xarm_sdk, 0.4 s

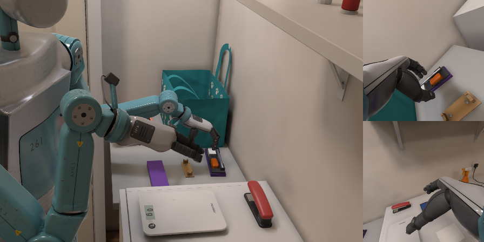R 470 -46 1097, 24 72 -65, 96 -29 4, 96, tips 15 -12 123, 21 106 124, 4 106 125. L 470 508 787, 15 11 -98, -93 -31 -18, 51, tips 15 -14 125, 24 -80 126, 6 -80 126. Base. Camera 618 -782 1530, -16 88 -44, 98 21 7
right.set_servo_cartesian([469.7, -46.4, 1097.0, 176.7, -49.2, 75.8])
right.set_gripper_position(850)
right.move_thumb(15.0, -12.0, 123.1)
right.move_index(21.2, 105.6, 124.2)
right.move_middle(4.1, 106.3, 125.3)
left.set_servo_cartesian([470.4, 508.1, 787.2, -169.4, 3.3, -70.9])
left.set_gripper_position(456)
left.move_thumb(14.6, -13.8, 124.9)
left.move_index(23.9, -80.0, 125.9)
left.move_middle(6.3, -80.5, 125.8)
base.move(0.0, 0.0, 0.0)

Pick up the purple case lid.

right.set_servo_cartesian([469.8, -46.4, 1097.2, 176.7, -49.2, 75.8])
left.set_servo_cartesian([392.6, 440.0, 788.5, -164.2, 2.9, -68.2])
left.set_gripper_position(619)
left.move_thumb(14.6, -4.5, 124.8)
left.move_index(23.9, -89.5, 125.8)
left.move_middle(6.3, -89.5, 125.7)
base.move(-0.2, 0.1, 0.0)
